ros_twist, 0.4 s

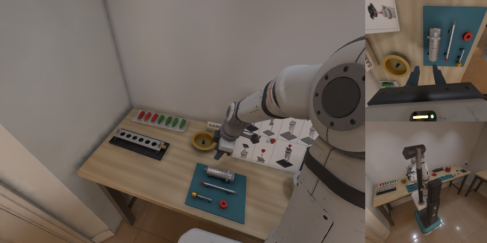R 433 145 141, 3 17 -98, -100 -6 -4, 34. Base. Head 16 43. Camera 3 172 693, 70 20 -68, 27 -96 0

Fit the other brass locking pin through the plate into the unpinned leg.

twist: {linear: {x: -0.034, y: -0.244, z: 0.000}, angular: {x: -0.14, y: -0.04, z: 0.13}}
gripper: {position: 0.034}
cmd_vel: {linear: {x: 0.000, y: 0.000}, angular: {z: 0.000}}
head: {pan: 0.00, tilt: 0.00}
